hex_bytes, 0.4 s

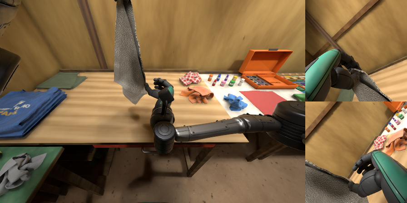R -4 209 342, -59 0 81, 81 0 59, 29, tips 15 26 124, 21 69 125, 4 70 125, -12 71 121, -28 73 109. L -74 -28 396, -11 86 51, 17 52 -84, 0, tips 16 -48 120, 22 -59 125, 4 -58 124, -12 -54 121, -27 -56 109. Base. Head 0 32. Camera 1262, 0 66 75, 100 0 0

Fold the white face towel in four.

8047FB81E7DF818809AAA800800800800800800800800800800800800800800800800800800800800800FFF800800800800800800800800800800800800800800800800800800800800
